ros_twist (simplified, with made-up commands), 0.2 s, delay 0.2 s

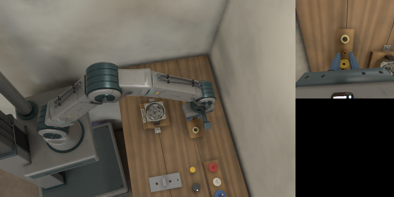R 583 -110 908, -1 0 -100, -100 -1 1, 25. Camera 279 -464 2053, 12 39 -91, 96 -28 1

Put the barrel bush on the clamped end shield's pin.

twist: {linear: {x: 0.002, y: -0.001, z: -0.053}, angular: {x: 0.00, y: 0.00, z: 0.00}}
gripper: {position: 0.025}
